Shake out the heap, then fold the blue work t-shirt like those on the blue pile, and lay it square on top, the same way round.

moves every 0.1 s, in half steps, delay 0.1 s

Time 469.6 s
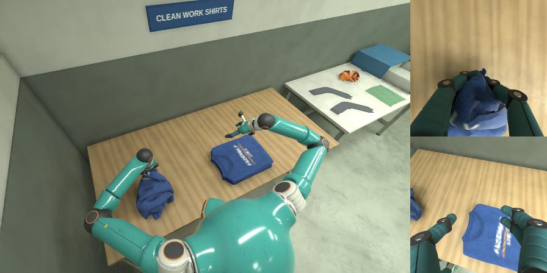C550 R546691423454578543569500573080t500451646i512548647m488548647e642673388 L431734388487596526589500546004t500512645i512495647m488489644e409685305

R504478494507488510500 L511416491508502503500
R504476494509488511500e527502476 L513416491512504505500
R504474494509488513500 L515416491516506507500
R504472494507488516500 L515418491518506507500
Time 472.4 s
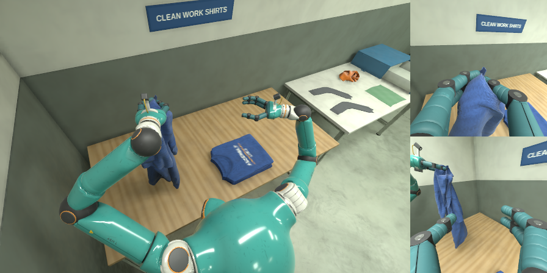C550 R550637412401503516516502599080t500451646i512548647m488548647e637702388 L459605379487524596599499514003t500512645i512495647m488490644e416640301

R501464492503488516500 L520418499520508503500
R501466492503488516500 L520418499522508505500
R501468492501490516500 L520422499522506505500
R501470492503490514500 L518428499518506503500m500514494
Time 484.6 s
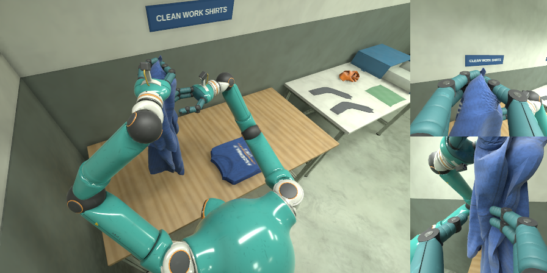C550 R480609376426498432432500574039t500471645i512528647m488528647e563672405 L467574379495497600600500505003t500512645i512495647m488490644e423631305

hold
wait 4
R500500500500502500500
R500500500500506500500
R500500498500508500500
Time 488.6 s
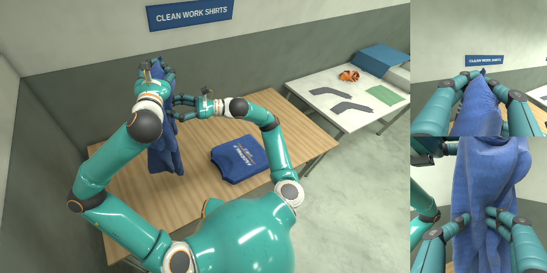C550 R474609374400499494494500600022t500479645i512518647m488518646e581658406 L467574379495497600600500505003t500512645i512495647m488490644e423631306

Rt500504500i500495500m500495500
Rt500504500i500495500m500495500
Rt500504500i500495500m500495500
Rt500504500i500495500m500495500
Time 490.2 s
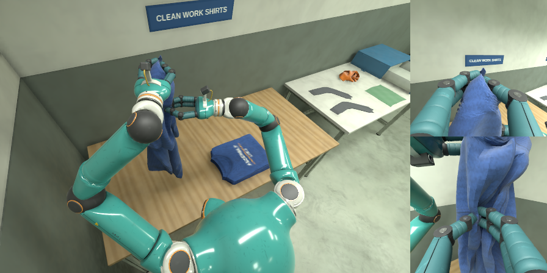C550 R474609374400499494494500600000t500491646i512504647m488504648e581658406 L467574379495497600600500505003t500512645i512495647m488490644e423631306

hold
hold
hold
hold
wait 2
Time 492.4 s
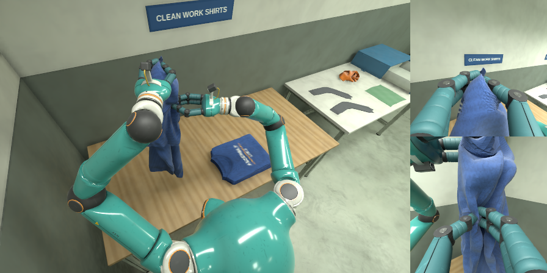C550 R482606378400498500500500600000t500491646i512503647m488504648e590656406 L468574379497498600600500503003t500512645i512495647m488490644e423632306

R548476531500512500500 L504510504496502500500
R546472531500512500500 L506508504
R540470530500512500500 L506510504498504500500
R536466528500512502500 L506512504496506500500
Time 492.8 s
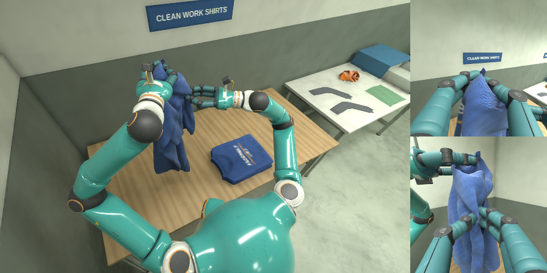C550 R492601385400498509509500600000t500491646i512503647m488504648e598654405 L469576380498499600600500502003t500512645i512495647m488490644e422632306

R530464526500512502500 L506512504496506500500
R528460526502512504500 L506512504496506500500
R528456526502512504500 L508514505496506500500
R526452526500514504500 L508514505496506500500
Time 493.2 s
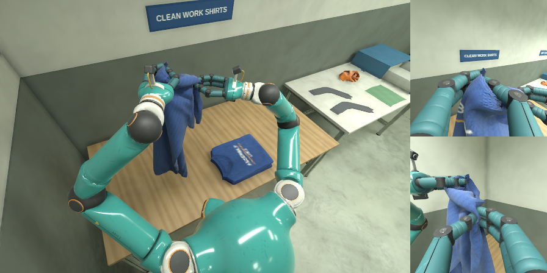C550 R499593391402496517517499598000t500491646i512503647m488504648e601650403 L470579381503502600600500497003t500512645i512495647m488490644e422634307

R524448525500514504500 L508516507496508500500
R522444525500512504500 L508518507496508500500
R518440527500512504500 L508522507494508500500
R516438525500512504500 L508520507494506500500
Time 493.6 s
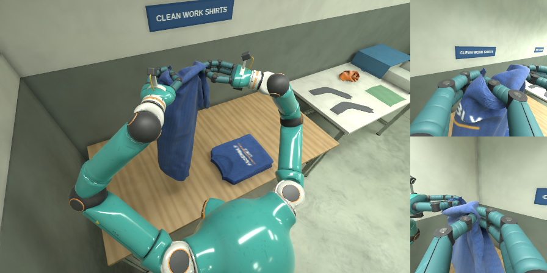C550 R504581396404494526527500596000t500491646i512503647m488504648e600643401 L473583382508505600600500492003t500513645i512495647m488490644e421636308

R513440521500512504500 L508520507496506500500
R509446519502510504500 L508520507496506502500
R507456516500508504500e491470487 L504518506
R507466512500506504500e495480490 L500514504498502500500t500472484
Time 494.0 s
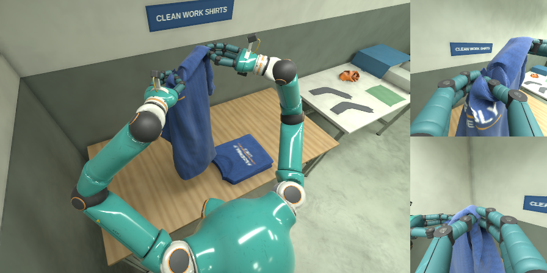C550 R505570401406493533534499594000t500491646i512503647m488504648e597636398 L475587384512508599599500488003t500513645i512496646m488491644e421637310

R506478508e498488494 L500510502498502500500
R506486502
hold
R508492503
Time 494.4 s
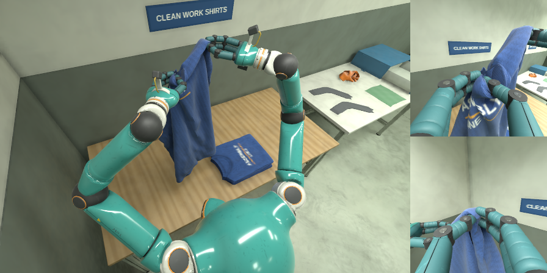C550 R505567402407493535535499594000t500491646i512503647m488504648e597634397 L476587385513508599599499487003t500513645i512496646m488491644e421638310

hold
hold
hold
L500504500
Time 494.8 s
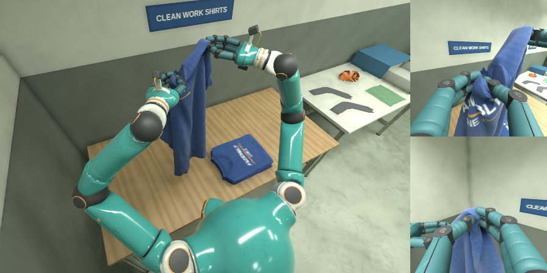C550 R505567402407493535535499594000t500491646i512503647m488504648e597634397 L476587385513508599599499487003t500513645i512496646m488491644e421638310

L504502504t500479488i500514492m500508496
L504502504t500500497i500492500m500491501
Lt500521500i500474501m500476502
Lt500526500i500467501m500473502
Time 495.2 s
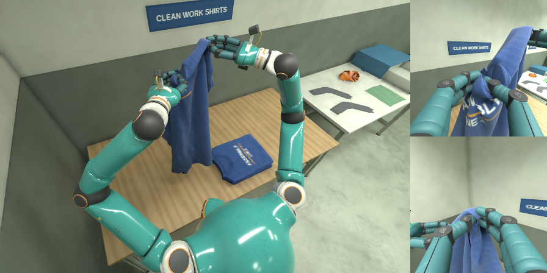C550 R506567402407492535536499593000t500491646i512503647m488504648e597634397 L477587385513508599599499487008t500515645i512493645m488486645e422637311

Lt500524501i500472501m500478501
Lt500512500m500489500
Lt500504500i500494500m500496500
hold
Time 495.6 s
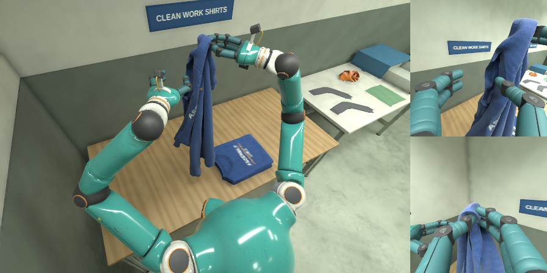C550 R506566402407491535536499593000t500491646i512503647m488504648e597634397 L477587385513509599599500487060t500539645i512463647m488462646e422637311

hold
hold
hold
L495500486
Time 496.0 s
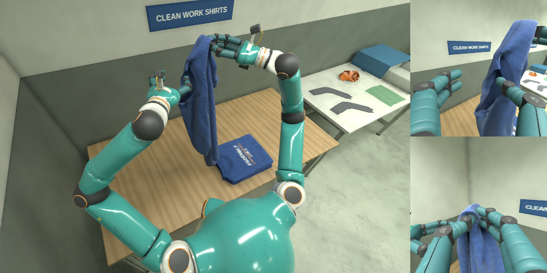C550 R506566402407491535536499593000t500491646i512503647m488504648e597635397 L477587385513509599599500487060t500540645i512462647m488462646e422637311

L490502473502502500500
L485506457502504500500
L483510445502506500500
L478516439504508500500
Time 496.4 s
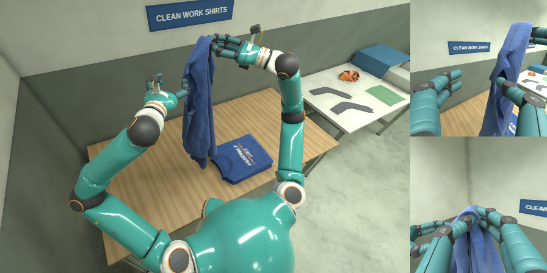C550 R506566402407491535535499594000t500491646i512503647m488504648e597635397 L474588378515508599599500485060t500540645i512462647m488462646e417640305

L476522439506508500500
L475526451506510500500
L476528467506512498500
L475534480506512498500
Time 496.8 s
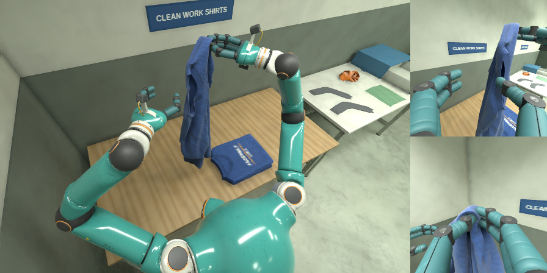C550 R506566402407491535535499594000t500491646i512503647m488504648e597635397 L469593366522503598598501478060t500540645i512462647m488462646e409649294

L473542486508514498500
L475550488510516495500e474584474
L475556488510516495500
L477562491510516495500
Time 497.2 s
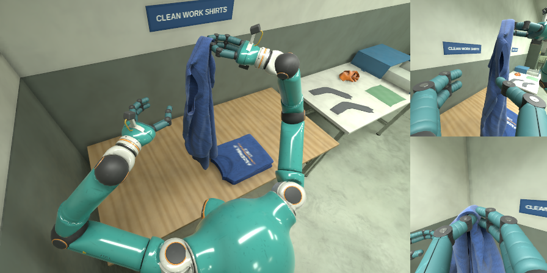C550 R506566402407491535535499593000t500491646i512503647m488504648e597635397 L465603363532496595595500468060t500540645i512462647m488462646e403667288

L479568491510514495500
L482576493508514496500
L484580495508514498500
L486578497508514498500e518616493
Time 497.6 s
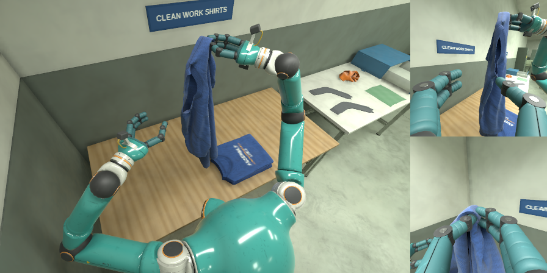C550 R506566402407491535535499593000t500491646i512503647m488504648e597635397 L461618361543489590590499457060t500540645i512462647m488462646e403690283

L490570497508512498500e524606496
L494554498506508498500
L496540500504506498500
L500520500
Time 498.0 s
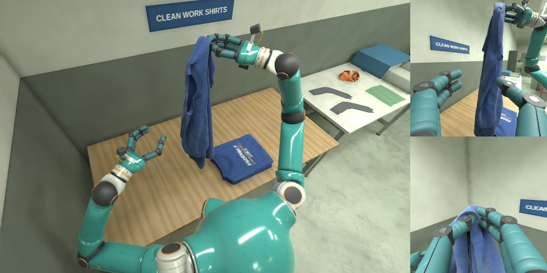C550 R506566402407491535535499593000t500491646i512503647m488504648e597635397 L459632361549483585587500450060t500540645i512462647m488462646e408708282

hold
L500500500
hold
hold
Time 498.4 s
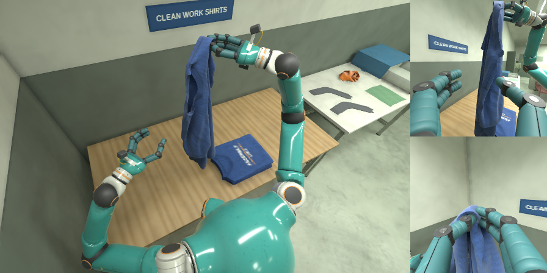C550 R506566402407491535535499593000t500491646i512503647m488504648e597634397 L459633361550483585586500449060t500540645i512462647m488462646e408709282

hold
hold
hold
hold
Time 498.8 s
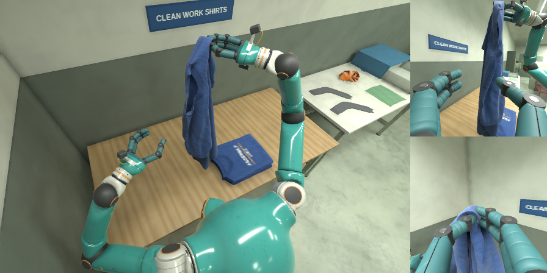C550 R506566402407491535535499593000t500491646i512503647m488504648e597635397 L459633361550483585586500449060t500540645i512462647m488462646e408709282

hold
hold
hold
hold
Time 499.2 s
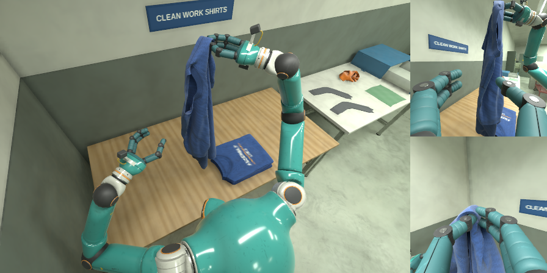C550 R506566402407491535536499593000t500491646i512503647m488504648e597635397 L459633361550483585586500449060t500540645i512462647m488462646e408709282

hold
hold
hold
hold
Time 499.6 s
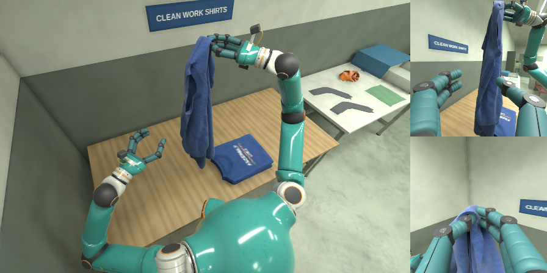C550 R506566402407491535535499593000t500491646i512503647m488504648e597635397 L459633361550483585586500449060t500540645i512462647m488462646e408709282

hold
hold
hold
hold
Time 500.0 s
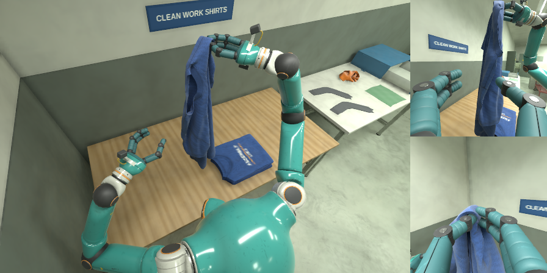C550 R506566402407491535535499593000t500491646i512503647m488504648e597635397 L459633361550483585586500449060t500540645i512462647m488462646e408709282

hold
hold
hold
hold
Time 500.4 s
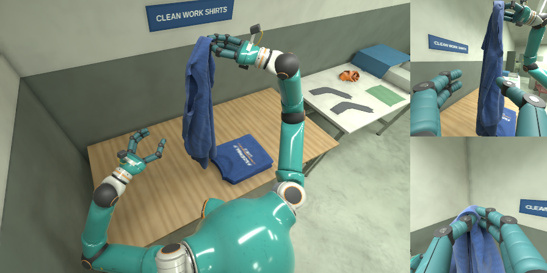C550 R506566402407491535535499593000t500491646i512503647m488504648e597635397 L459633361550483585586500449060t500540645i512462647m488462646e408709282

hold
hold
hold
hold
hold
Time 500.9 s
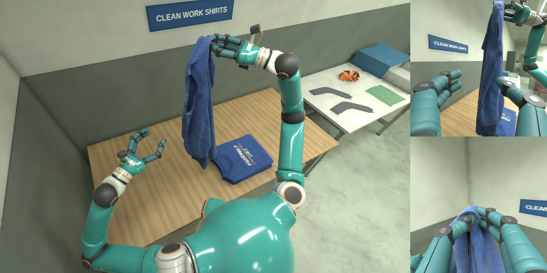C550 R506566402407491535535499593000t500491646i512503647m488504648e597635397 L459633361550483585586500449060t500540645i512462647m488462646e408709282

hold
hold
hold
hold
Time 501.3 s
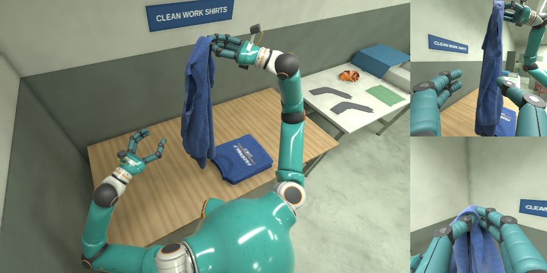C550 R506566402407491535535499593000t500491646i512503647m488504648e597635397 L459633361550483585586500449060t500540645i512462647m488462646e408709282

hold
L500502502t500499500i500501500m500501500
L504506504t500495500i500505500m500505500
L508512507498502502500
L515518511496502502500t500495500i500505500m500505500
L519524515496502502500t500495500i500504500m500504500
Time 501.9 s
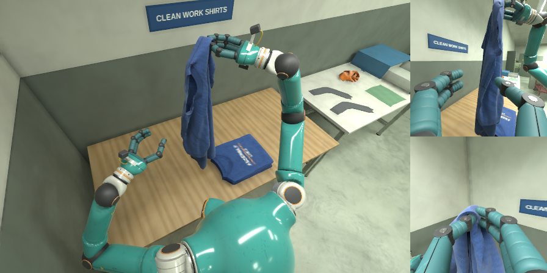C550 R506566402407491535536499593000t500491646i512503647m488504648e597634397 L460635362551484585586501448053t500536645i512466647m488466646e408710283

L523532519494504502500t500493499i500506499m500505499
L525536520494504504500t500498500i500502500m500502500
L525536520494504504500t500492499i500506499m500506499
L525536520494504504500t500501501i500499501m500500501
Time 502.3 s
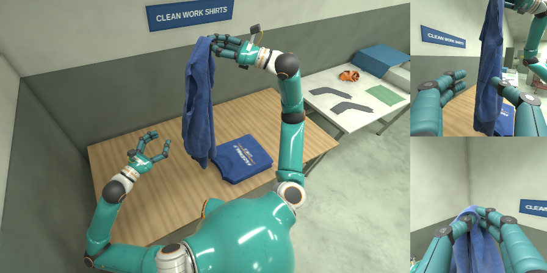C550 R506566402407491535536499593000t500491646i512503647m488504648e597634397 L465642366553488584584501446043t500530645i512470646m488470646e409712284

L525538522492502504500i500499500
L525536520492502502500
L523532519494504502500t500502500m500499500
L521528517496504502500i500499500
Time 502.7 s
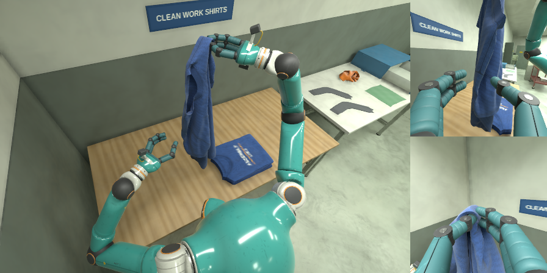C550 R506566402407491535536499593000t500491646i512503647m488504648e597634397 L471650370555494583583500445044t500531646i512470646m488470647e411714286

L515522513496502502500
L510514507
L504506504498500502500
L502502502
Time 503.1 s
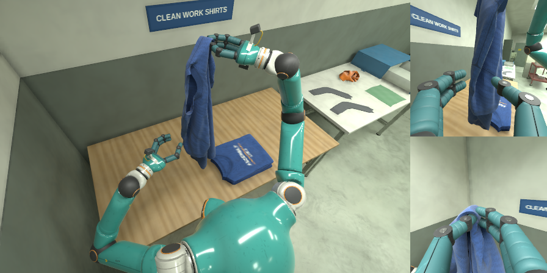C550 R506566402407491535536499593000t500491646i512503647m488504648e597634397 L474655373557496582582500443045t500531646i512470646m488470647e411714287

hold
hold
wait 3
L504500504
L509498509500502500500
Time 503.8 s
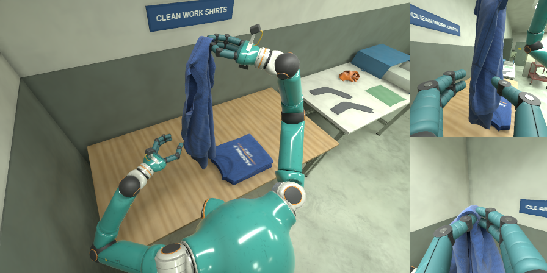C550 R506566402407491535535499593000t500491646i512503647m488504648e597635397 L474655373557497582582500443045t500531646i512470646m488470647e411714288

L513496515
L515498519500502500500
L520496525500502500500
L524496529500502500500
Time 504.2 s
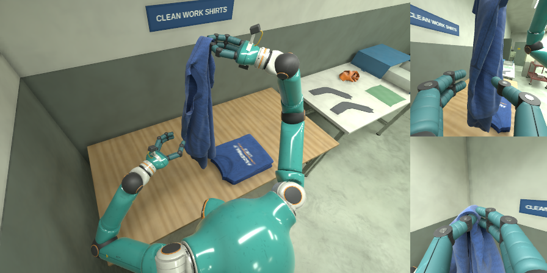C550 R506566402407491535536499593000t500491646i512503647m488504648e597635397 L477654377558497582582500442045t500531646i512470646m488470647e412713293

L526494528500502500500
L526494528500504500500
L524496529
L524496529498502502500
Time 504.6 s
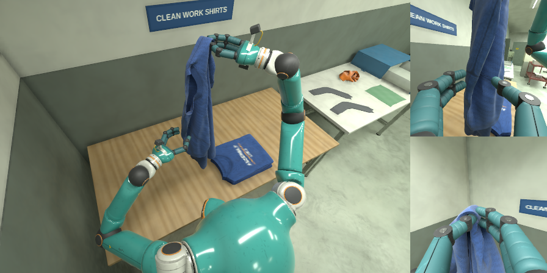C550 R506566402407491535536499593000t500491646i512503647m488504648e597634397 L483653383560497580580500440045t500531646i512470646m488470647e414711302

L522496525498502502500
L519496521500502500500
L513498517
L509498511500502500500
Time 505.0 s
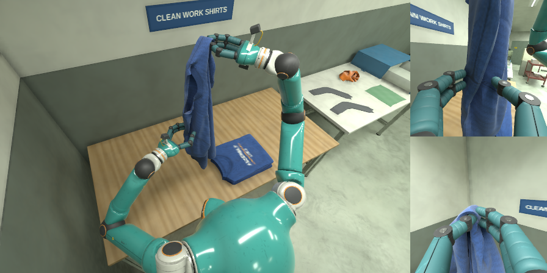C550 R506566402407491535536499593000t500491646i512503647m488504648e597634397 L487652388561498579579500439045t500531646i512470646m488470647e417709308

hold
L502498500
L500498500
hold
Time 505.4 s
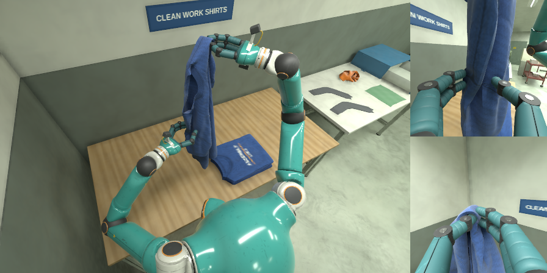C550 R506566402407491535536499593000t500491646i512503647m488504648e597634397 L488652389561498579579500439045t500531646i512470646m488470647e417709308

hold
hold
hold
hold
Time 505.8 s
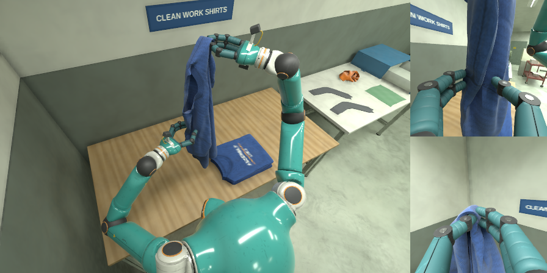C550 R506566402407491535535499593000t500491646i512503647m488504648e597635397 L488652389561498579579500439045t500531646i512470646m488470647e417709308

hold
hold
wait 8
Lt500495500i500505500m500505500
L502500502
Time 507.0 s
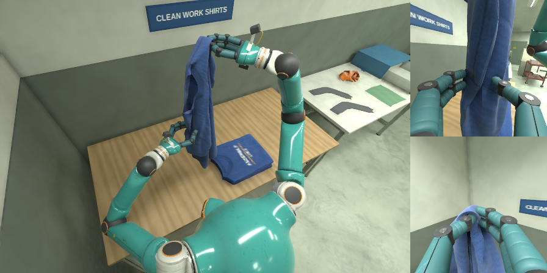C550 R506566402407491535535499593000t500491646i512503647m488504648e597634397 L488652389561498579579500439045t500531646i512470646m488470647e417709308

L502500504t500495500m500505500
L502500504t500495500i500505500m500505500
L502500502t500495500i500505500m500505500
L502500502t500495500m500505500
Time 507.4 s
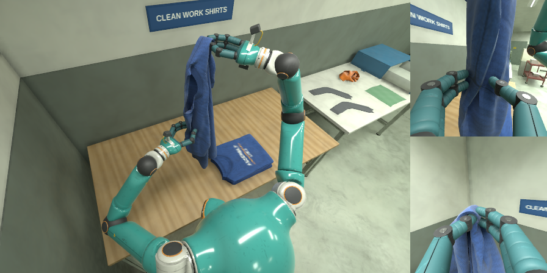C550 R506566402407491535536499593000t500491646i512503647m488504648e597635397 L488652390561498579579500439032t500525646i512476646m488476647e417709309

L502500502t500495500i500505500m500505500
L502500504t500495500i500504500m500505500
L504500504t500495500i500504500m500505500
Lt500495500i500505500m500505500
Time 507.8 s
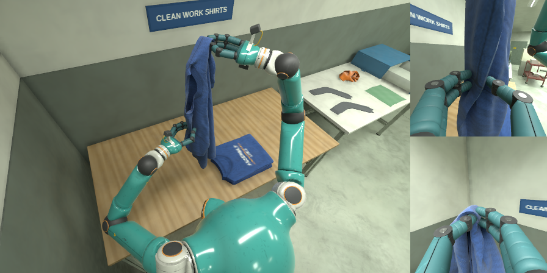C550 R506566402407491535536499593000t500491646i512503647m488504648e597634397 L489652391561498579579500439021t500519646i512481646m488482647e418709310

Lt500495500m500505500
Lt500495500i500505500m500505500
Lt500495500i500505500m500505500
Lt500495500i500505500m500505500
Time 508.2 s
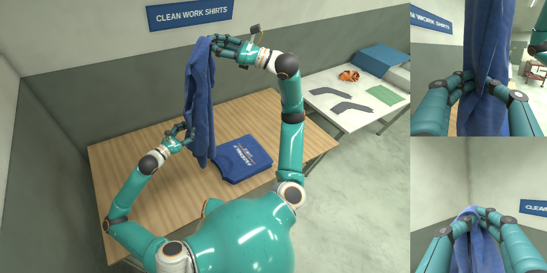C550 R506566402407491535535499593000t500491646i512503647m488504648e597634397 L489652391561498579579500439009t500513646i512486646m488487647e418709310

Lt500495500i500505500m500505500
Lt500495500i500505500m500505500
Lt500495500i500505500m500505500
Lt500495500i500505500m500506500
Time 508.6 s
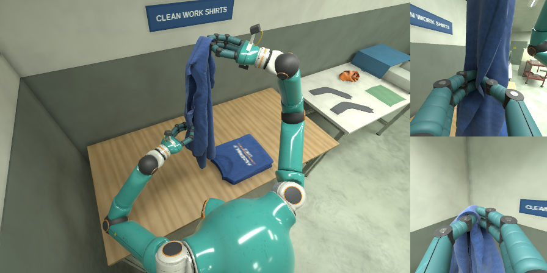C550 R506566402407491535535499593000t500491646i512503647m488504648e597635397 L489652391561498579579500439000t500508646i512491647m488492647e418709310

Lt500494500i500506500m500506500
Lt500496499i500506499m500507499
Lt500498498i500507499
Lt500485493i500511495m500513494
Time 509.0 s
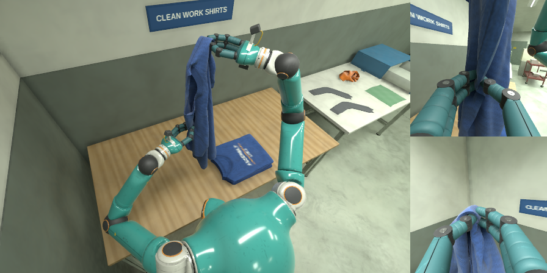C550 R506566402407491535535499593000t500491646i512503647m488504648e597635397 L489652391561498579579500439000t500508647i512494648m488494649e418709310

Lt500474486i500518490m500520489
Lt500467479i500523486m500525485
hold
hold
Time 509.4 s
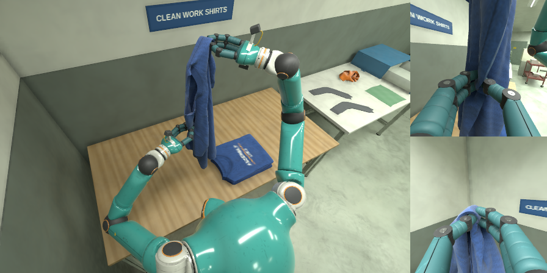C550 R506566402407491535535499593000t500491646i512503647m488504648e597635397 L489652391561498579579500439000t500506647i512495647m488495648e418709310

hold
Lt500469480
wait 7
R500504500502500498500 L490498493500496502500
R500510502504502496500 L479496485498492506500
R498516502505502492500 L464494476497490510500
